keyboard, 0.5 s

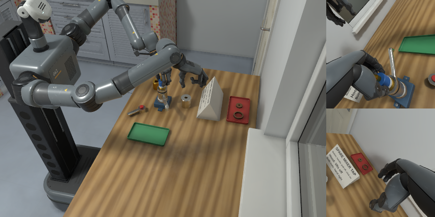R 96 785 957, 2 100 -3, 99 -1 12, 60, tips 17 8 123, 27 85 124, 6 85 125, -13 40 67. L -41 920 1147, 0 100 0, -61 0 79, 30, tips 17 -21 124, 25 -68 125, 6 -68 125, -14 -42 56. Base. Camera 1077, -3 70 72, 100 4 0

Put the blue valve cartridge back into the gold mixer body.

R> x1 L> a1 r58 w4 e1 z26 thumb 0 14 0 index 1 -16 0 middle 0 -16 0 ring 0 1 5
